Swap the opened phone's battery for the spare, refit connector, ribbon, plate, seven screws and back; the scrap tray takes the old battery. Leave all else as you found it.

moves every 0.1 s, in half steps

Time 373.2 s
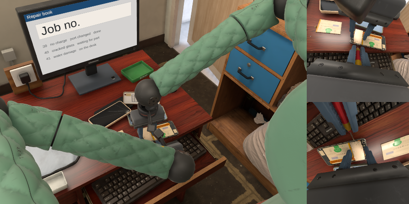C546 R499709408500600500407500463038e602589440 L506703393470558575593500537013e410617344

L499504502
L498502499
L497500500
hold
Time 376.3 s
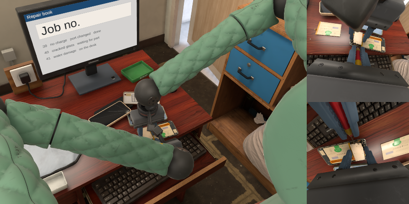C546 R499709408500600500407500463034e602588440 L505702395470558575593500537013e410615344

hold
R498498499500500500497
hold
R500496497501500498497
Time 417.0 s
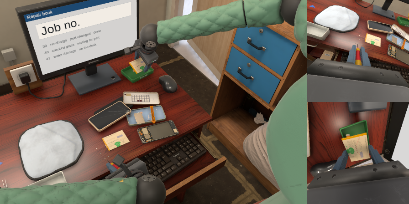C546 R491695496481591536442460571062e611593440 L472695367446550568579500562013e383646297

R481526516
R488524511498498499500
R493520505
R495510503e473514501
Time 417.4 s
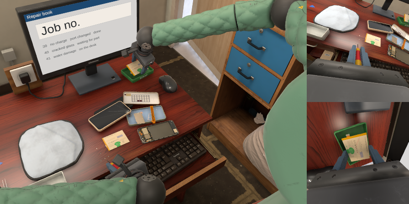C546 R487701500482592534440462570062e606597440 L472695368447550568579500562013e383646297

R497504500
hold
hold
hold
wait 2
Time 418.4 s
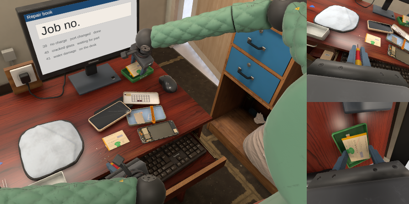C546 R486704501482592534440462570062e604598441 L472695367447550568579500562013e383646297

R497508500
R497508500
R497506500
R500496497
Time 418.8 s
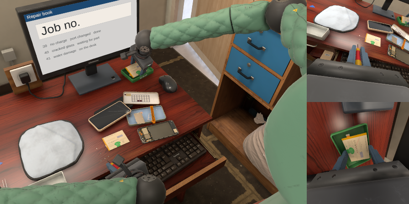C546 R486706501482592534440462570062e603600441 L472695367447550568579500562013e383646297

hold
hold
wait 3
R500496497500500500504
hold
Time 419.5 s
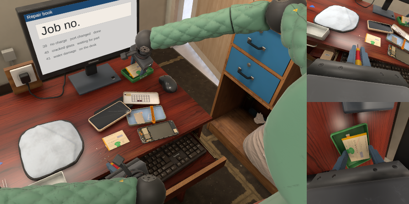C546 R486706501482592534440462570065e603599441 L472695367447550568579500562013e383646297

R501496496
hold
hold
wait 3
R505474491
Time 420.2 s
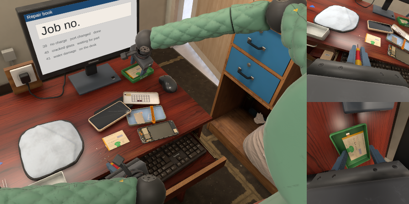C546 R486706501482592534440462570066e603599441 L472695367447550568579500562013e383646297

R510450479500500500514
R513428458497502500500
R511424435494504498500e514464499
R497444408487506494500e494472500
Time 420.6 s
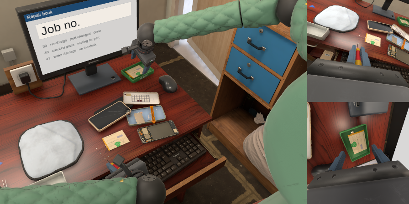C546 R488694494482593532441464572080e610593440 L472695367446550568579500562013e383646297

R483468388482506490500e475486502
R476490378481506491500e463496503
R474496377482506493500e461502503
R477500380485506493500e463506503
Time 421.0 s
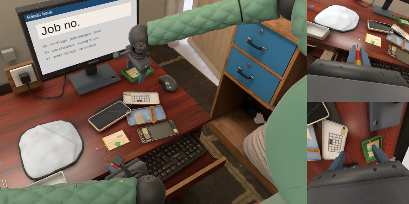C546 R485690473488597523442475577080e607589440 L472695367447550568579500562013e383646297

R477502377487506494500e456506502
R476508381488504495500e456510502
R476508381488504495500e456514502
R474504380488504495500e446510501
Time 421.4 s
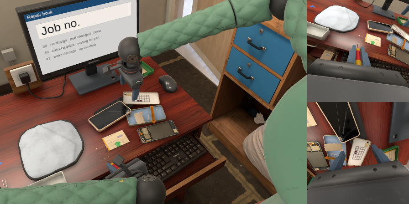C546 R480692448493599514444484582080e600589441 L472695367446550568579500562013e383646297

R477510380490504494500e449516501
R475508378490504494500e445516500
R476506381490504496500e446518498
R477510380488504495500e442522497
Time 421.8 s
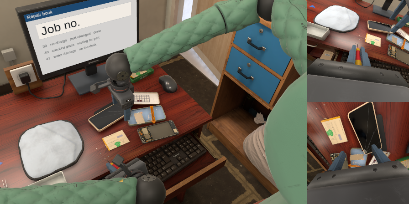C546 R475693423497600507446493584080e590590440 L472695367447550568579500562013e383646297

R481514391488504495500e443526496
R483530419
R492554454496500499500
R499550480
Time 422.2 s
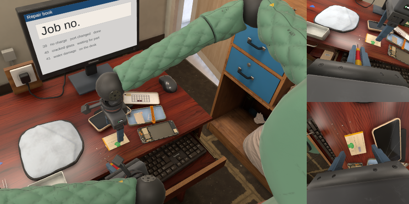C546 R471701403500600501448499585080e581596440 L472695367447550568579500562013e383647297

R502540494
R503520500
hold
hold
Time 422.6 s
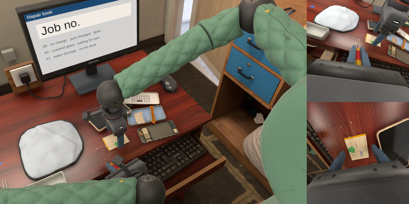C546 R471707402500600500448500585080e580600440 L472695367447550568579500562013e383647297

hold
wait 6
R503498500
hold
hold
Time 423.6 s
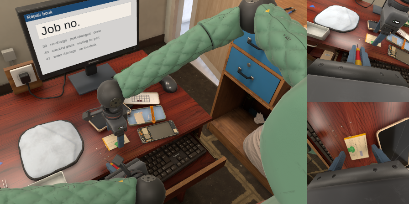C546 R471707402500600500448500585080e580600440 L472695367447550568579500562013e383647297

hold
R501506498500502500500
R501516498
R503518500e487514497
R503512500
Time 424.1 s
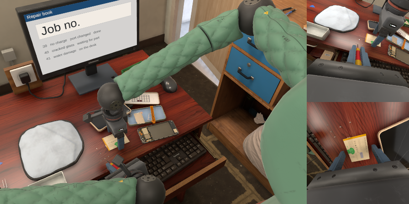C546 R471710402500600500449500586080e579601439 L472695367447550568579500562013e383646297

hold
R503502497
hold
R501498498500500500497
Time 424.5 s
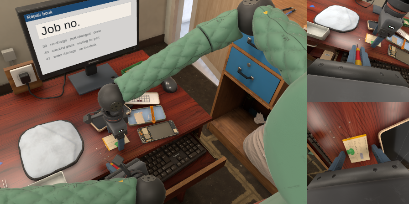C546 R471711402500600500449500586080e579602439 L472695367447550568579500562013e383646297

hold
hold
R501496498500500500497
hold
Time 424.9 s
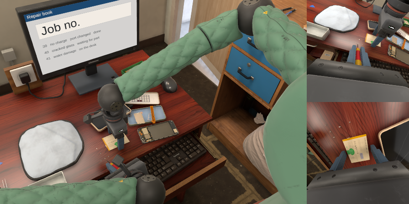C546 R471711402500600500449500586074e579602439 L472695367447550568579500562013e383646297

R501496498500500500497
hold
R501498498500500500497
hold
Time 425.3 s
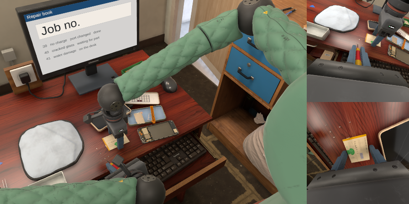C546 R471710402500600500449500586068e579602439 L472695367447550568579500562013e383646297

R501498498501500498497
hold
R501496498500500500497
hold
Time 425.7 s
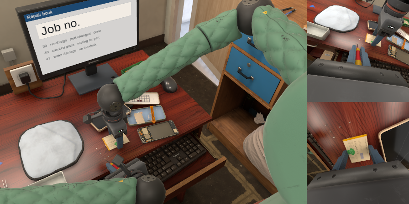C546 R471711402500600500449500586063e579601439 L472695367447550568579500562013e383646297

R501498498500500500497
R501498498
hold
R501496498500500500497
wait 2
R501498498
hold
R501486498
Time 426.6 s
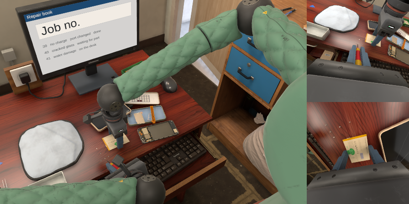C546 R471710402501600500449500586062e579602439 L472695367447550568579500562013e383646297

R501468498
R514452502502502501500
R539446510500506500500
R564456518500508500500e567474508
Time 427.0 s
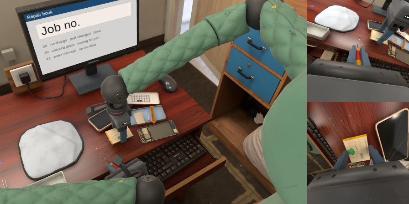C546 R475702403500600500450500587062e584597440 L472695367447550568579500562013e383646297

R584478522500510500500e580486505
R593494524500512500500e590496503
R594498526500512500500e591502499
R596500527500512500500e592498495
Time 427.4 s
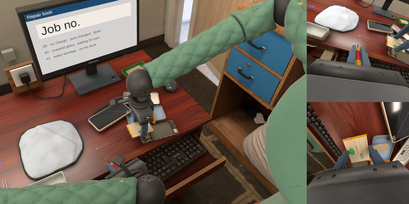C546 R493700408500600500458500591062e604594441 L472695367447550568579500562013e383646297

R593498524500512500500
R582502521498512499500
R568508516498508499500
R546520511501506498500
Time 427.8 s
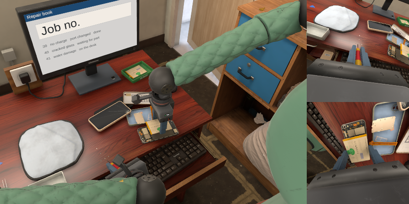C546 R512702414500600500465500594062e622594438 L472695367446550568579500562013e383646297

R520526504
R501522498
hold
hold
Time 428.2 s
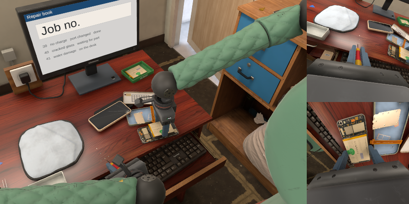C546 R513706414500600500466500594062e624597438 L472695368447550568579500562013e383646297

hold
hold
hold
hold
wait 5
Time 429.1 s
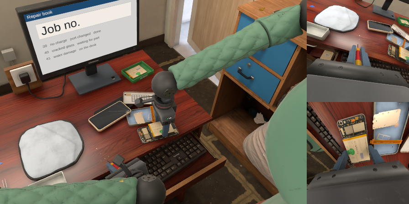C546 R513706414500600500466500594062e624597438 L472695367447550568579500562013e383646297

R500504497500498500500
R501510496e490508502
R503512497e490506502
R501506498e493506502
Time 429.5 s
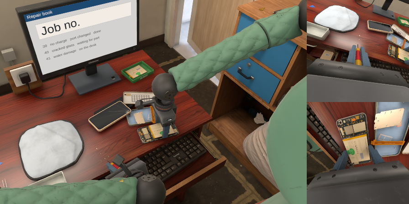C546 R513708414500600500465500594062e624597438 L472695367447550568579500562013e383646297

R500504497e490506502
R500502497
R498500499
hold
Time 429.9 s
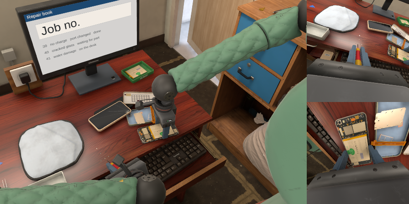C546 R513709414500600500465500594062e623598438 L472695367447550568579500562013e383646297

hold
R500498497
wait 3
R500498497500500500504
R500496497
hold
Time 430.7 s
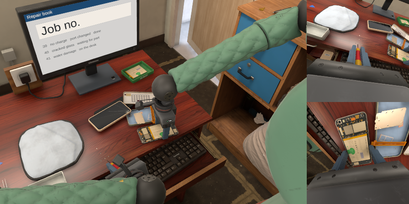C546 R513709414500600500465500594066e623598438 L472695367447550568579500562013e383646297

hold
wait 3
R500486497499500504500
R498478496496500510460
R497480495491500526460
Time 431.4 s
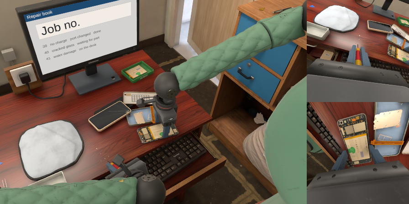C546 R513707414495600498465500594066e626598438 L472695367447550568579500562013e383646297

R495488493484500539460
R492492493482500548460e587534472
R492492493482500548460e583530471
R492492493485500542500
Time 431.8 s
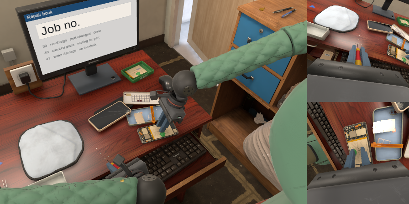C546 R512705413467593487465500594018e644603432 L472695367447550568579500562013e383646297

R494498495487500536500
R495504496492500525500
R500512497
R498512496
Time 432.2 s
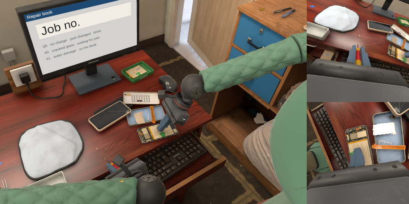C546 R511707412451585482465500594000e653607429 L472695367446550568579500562013e383646297

R498510496499500502500
R500510497
R501512498
hold
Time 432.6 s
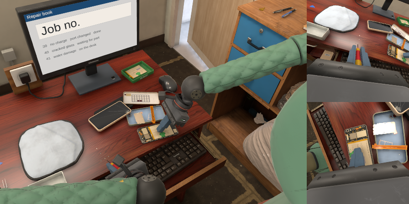C546 R511708413450584481465500594000e653608428 L472695367447550568579500562013e383646297

hold
R500510497
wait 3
R500504497
R500500494
R495496490
